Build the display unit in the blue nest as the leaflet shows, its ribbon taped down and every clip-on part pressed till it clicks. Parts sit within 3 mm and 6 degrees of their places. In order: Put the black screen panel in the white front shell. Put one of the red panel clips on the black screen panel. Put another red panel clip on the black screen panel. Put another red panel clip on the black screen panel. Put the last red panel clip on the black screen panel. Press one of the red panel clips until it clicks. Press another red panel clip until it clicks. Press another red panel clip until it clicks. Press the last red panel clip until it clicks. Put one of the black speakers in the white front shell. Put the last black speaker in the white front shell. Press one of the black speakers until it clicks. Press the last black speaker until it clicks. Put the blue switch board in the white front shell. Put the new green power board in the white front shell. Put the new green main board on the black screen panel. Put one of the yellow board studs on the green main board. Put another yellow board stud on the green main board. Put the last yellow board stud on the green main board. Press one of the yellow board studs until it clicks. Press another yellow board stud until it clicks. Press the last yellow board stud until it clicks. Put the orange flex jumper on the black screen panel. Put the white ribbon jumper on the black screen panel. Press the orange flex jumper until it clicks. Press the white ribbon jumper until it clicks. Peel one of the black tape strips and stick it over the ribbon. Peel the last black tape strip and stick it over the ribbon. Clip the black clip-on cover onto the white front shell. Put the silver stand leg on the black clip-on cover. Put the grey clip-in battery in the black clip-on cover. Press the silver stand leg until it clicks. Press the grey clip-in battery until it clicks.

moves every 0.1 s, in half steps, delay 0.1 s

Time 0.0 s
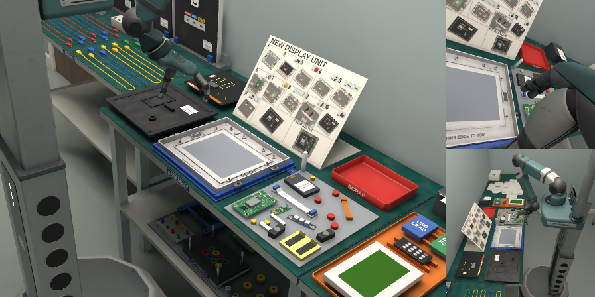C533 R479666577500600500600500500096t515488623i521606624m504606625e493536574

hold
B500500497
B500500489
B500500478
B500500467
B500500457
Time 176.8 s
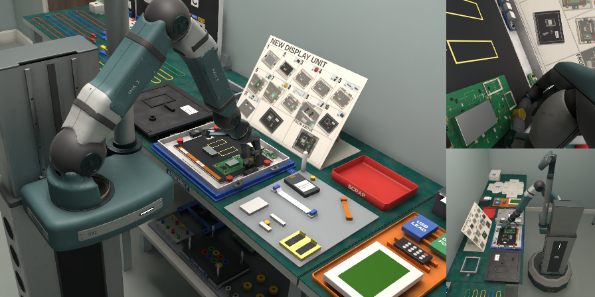C533 R531722582522597488549500587002t517533606i518558608m506544568e473596530

Rt500498500i500502500
Rt500495501i500504499
Rt499492501i499509499m500500502
R501494498m500500504
R501480498t500498499i499505500m500500504
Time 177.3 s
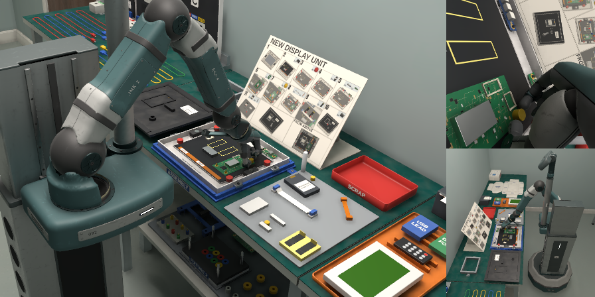C533 R531722582522597488549500587014t517526607i518566607m506544570e472596530

R501468492500502500500m500500503
R512476457505516504500m500500502
R524492419509532508500
R532500390513544510500m500500501
R536498374513550510500
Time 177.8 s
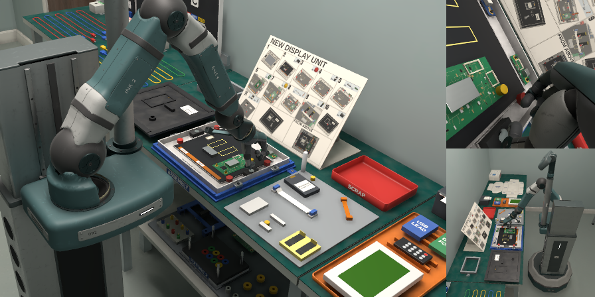C533 R535717567515598490566497575014t517527606i517567607m506544574e472591521

R537498368513552510500
R539500367514552508500
R539502367515552506500
R539500369515554506500
R537500368515554506500
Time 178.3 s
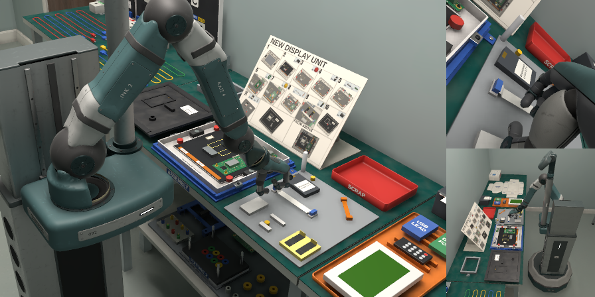C533 R544717533504600501594496534014t517527606i517567607m506544574e476588506

R536500365516554504500
R536500365516554503500
R533500366516552503500
R533500366514552502500
R533502373515548500500
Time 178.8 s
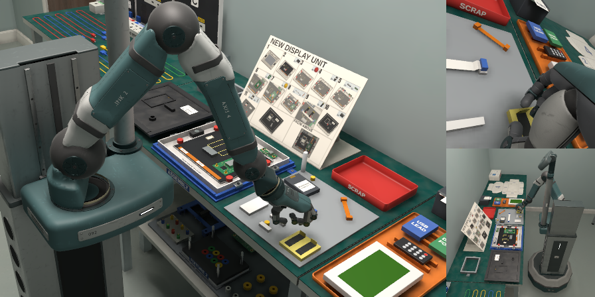C533 R553717500504599515599498484014t517527606i517567607m506544574e479589492

R525502395513540499500
R516500422509528499500
R509500454504514500500
R504500480500504500500
hold
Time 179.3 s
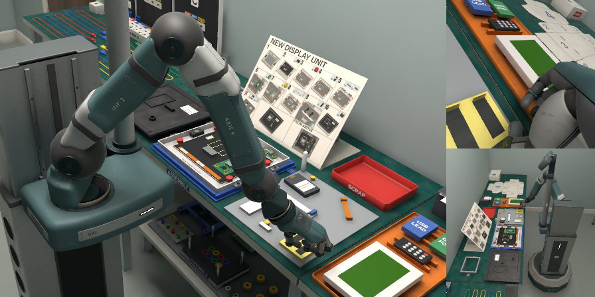C533 R557717484508597521593500462014t517527606i517567607m506544574e481590485

hold
hold
hold
B498500500
B491500500
B480500500
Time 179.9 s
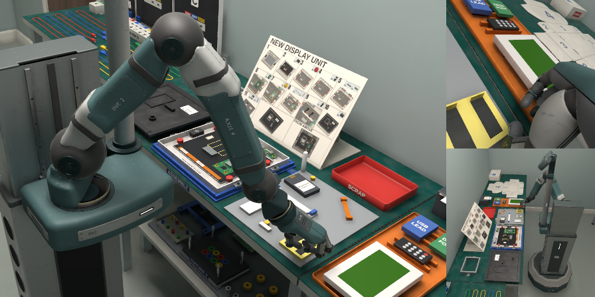C533 R556717484508598521593500462014t517527606i517567607m506544574e480590486

B470500500
B461500500
B453500500
B445500500
B440500500
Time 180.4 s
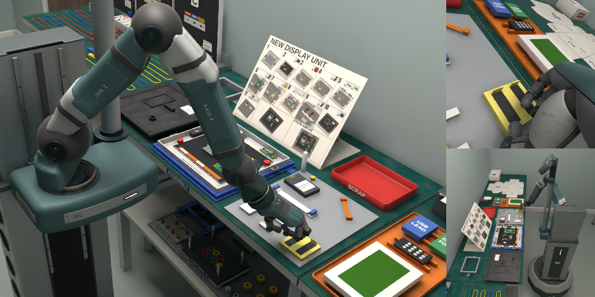C533 R542717502508598520593500462014t517527606i517567607m506544574e466590503

B436500500
B434500500
B433500500
B434500500
B436500500
